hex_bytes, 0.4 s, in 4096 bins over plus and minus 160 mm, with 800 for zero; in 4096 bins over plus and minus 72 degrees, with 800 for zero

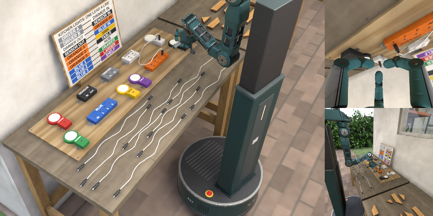R 89 1245 1730, -49 75 44, -84 -53 -3, 24, tips 0 -21 137, 18 10 137, -18 10 137. Base. Camera 1346, 1 71 70, 100 -1 0

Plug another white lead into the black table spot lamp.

75D69974A7B5704BE9D51800800800800800800800800800800800800
